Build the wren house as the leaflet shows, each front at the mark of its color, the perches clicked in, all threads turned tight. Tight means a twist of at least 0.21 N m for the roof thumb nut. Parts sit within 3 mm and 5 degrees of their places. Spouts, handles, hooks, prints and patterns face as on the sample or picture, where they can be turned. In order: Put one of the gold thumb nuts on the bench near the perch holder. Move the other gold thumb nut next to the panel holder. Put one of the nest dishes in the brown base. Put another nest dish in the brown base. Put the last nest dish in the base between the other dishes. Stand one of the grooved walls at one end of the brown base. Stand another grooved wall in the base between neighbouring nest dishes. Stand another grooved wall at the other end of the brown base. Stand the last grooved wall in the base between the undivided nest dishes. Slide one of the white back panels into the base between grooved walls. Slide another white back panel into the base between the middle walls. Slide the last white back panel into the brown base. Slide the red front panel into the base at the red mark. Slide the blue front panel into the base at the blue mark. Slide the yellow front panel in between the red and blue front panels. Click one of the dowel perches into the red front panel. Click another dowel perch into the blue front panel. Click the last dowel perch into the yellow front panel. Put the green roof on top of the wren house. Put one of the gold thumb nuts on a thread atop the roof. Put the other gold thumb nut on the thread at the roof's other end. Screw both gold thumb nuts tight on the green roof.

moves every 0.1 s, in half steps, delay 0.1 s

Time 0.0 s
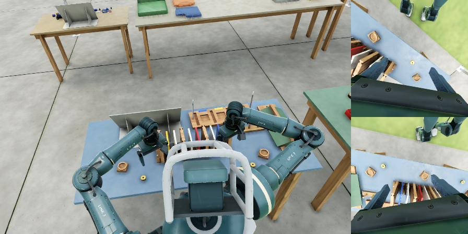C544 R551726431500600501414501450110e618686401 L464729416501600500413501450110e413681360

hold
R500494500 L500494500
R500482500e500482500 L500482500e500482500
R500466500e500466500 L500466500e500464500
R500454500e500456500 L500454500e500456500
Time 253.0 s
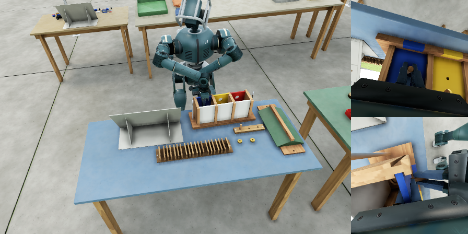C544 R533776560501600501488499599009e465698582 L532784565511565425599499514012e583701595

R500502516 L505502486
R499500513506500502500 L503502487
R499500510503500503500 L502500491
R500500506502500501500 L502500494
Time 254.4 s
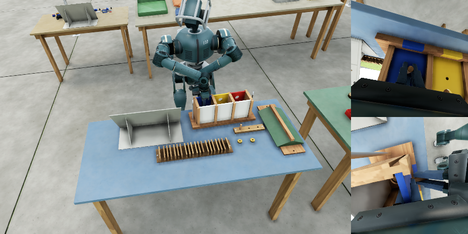C544 R533776560500600499487501599009e466697582 L532784566511564424599499514012e583701595

R498500499500500500500 L500500500
hold
hold
R500498500 L499498502
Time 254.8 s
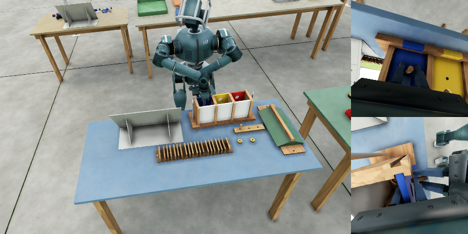C544 R533776560500600500487500599024e466697582 L532784566512564424599499514026e583701595

R500480500 L498492509
R500456500 L498480520500500500504
R494424500 L497462537
R486404501 L494452546
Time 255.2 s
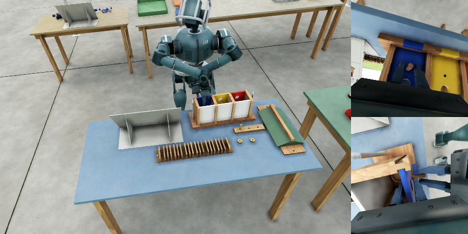C544 R532767560500600499487501599024e464692584 L531779570511564424599499514030e583698595

R456410499 L495466533
R423434499 L498490511
R399450497
R386458496
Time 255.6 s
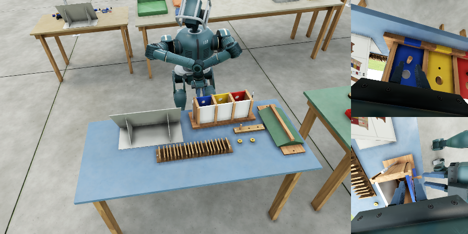C544 R517751560501600499487501599024e449685589 L531775574512564424599499514030e582696596

R384462496
R384462496
R382462498
R382462498e423504555
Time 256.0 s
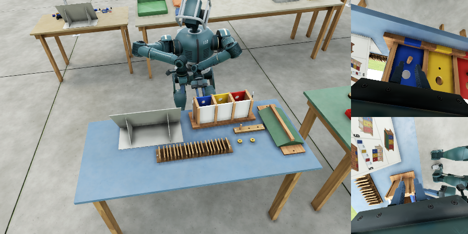C544 R491742559501600499487501599024e428686599 L531775574512564424599499514030e582696596

R384462496
R382460495
R384462496
R384462496
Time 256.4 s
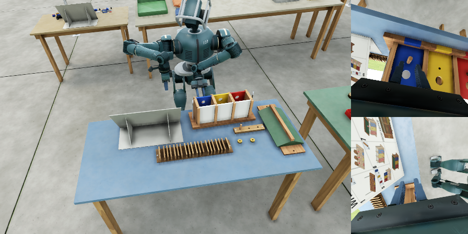C544 R465734559501600499487501599024e413689612 L531775574512564424599499514030e582696596

R394464497
R405468496
R429476496e483504525
R457486497
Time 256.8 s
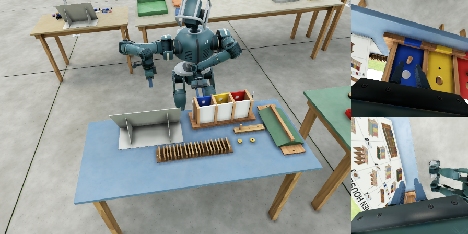C544 R445727558501600499487501599024e406692619 L531775574512564424599499514030e582696596

R480492498
R490496499
hold
hold
